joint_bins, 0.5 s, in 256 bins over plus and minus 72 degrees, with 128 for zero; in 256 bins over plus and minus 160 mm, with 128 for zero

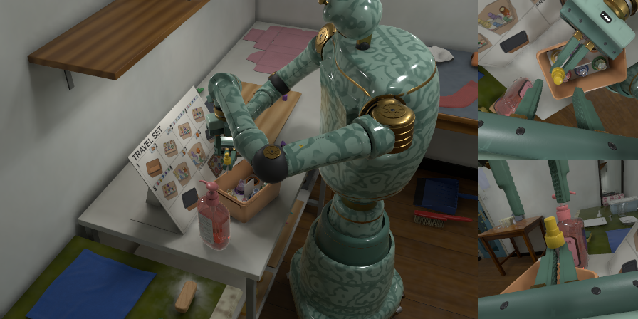R joints 35 35 -57 102 141 -26 94, 453 16 944, 26 97 0, 97 -26 -1, 6. L joints 91 15 -78 97 -140 127 134, 451 24 1016, -1 0 -100, -99 -16 1, 44. Torso joints 322. Base. Camera 559 1159 1898, -10 -77 -63, -99 14 -2

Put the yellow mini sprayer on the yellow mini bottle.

128 128 128 128 128 128 128 0 124 125 125 124 125 124 129 103 128 128 128 128
